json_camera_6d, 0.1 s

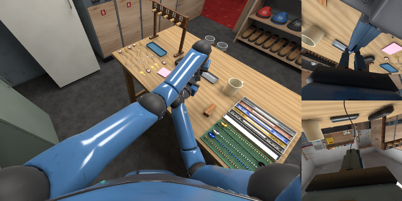R 255 -128 739, 60 -59 53, -80 -49 35, 4. L 269 -159 746, 28 22 93, -90 -29 34, 20. Camera 686, 0 -56 -83
{"right": {"position": [0.255, -0.128, 0.739], "rotation": [-0.057, 0.635, 0.770, -0.797, -0.493, 0.348], "gripper": 0.004}, "left": {"position": [0.269, -0.159, 0.746], "rotation": [-0.341, 0.933, -0.114, -0.897, -0.287, 0.337], "gripper": 0.020}}

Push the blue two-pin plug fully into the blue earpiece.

{"right": {"position": [0.257, -0.131, 0.738], "rotation": [-0.052, 0.631, 0.774, -0.797, -0.493, 0.349], "gripper": 0.000}, "left": {"position": [0.269, -0.158, 0.746], "rotation": [-0.344, 0.931, -0.119, -0.897, -0.289, 0.335], "gripper": 0.000}}
